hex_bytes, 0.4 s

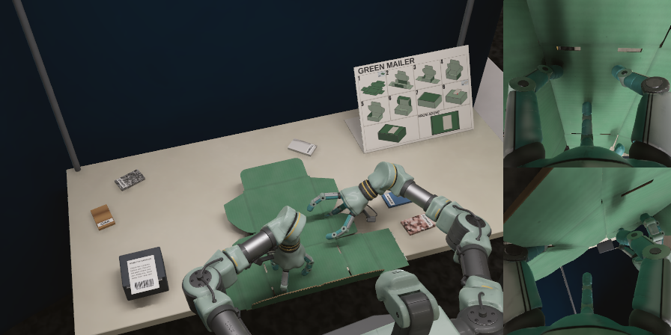R 154 1351 1124, -80 57 -19, -29 -64 -71, 99, tips 0 -60 146, 48 28 146, -49 28 146. L 43 1391 954, 0 100 1, -73 -1 69, 80, tips 0 49 147, 42 -24 146, -40 -23 146. Base. Camera 1409, -3 70 71, 100 4 0

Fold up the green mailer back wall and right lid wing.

8A69A27D38E27C267066280082E8018008008008008008008047FD8058008008006E58007E77F98008008007E57F7802800800800
